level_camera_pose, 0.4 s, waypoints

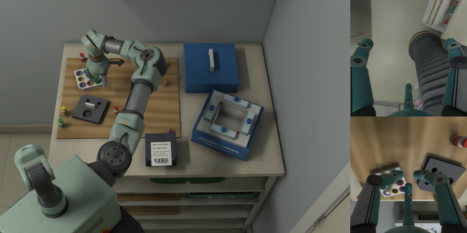R -257 1441 1088, 0 100 1, -48 1 -87, 25, tips 0 -20 147, 18 10 147, -18 10 147. L -625 1277 646, 0 100 0, 67 0 74, 142, tips 0 82 147, 71 -41 147, -71 -41 147. Base. Camera 2362, 3 84 54, 100 -4 0
R436860522500600501452501413025t500500500i500500500m500500500 L344819412500600500567500574142t500500500i500500500m500500500 B500500500

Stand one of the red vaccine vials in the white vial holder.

R452861495500600500457500410025m501500500
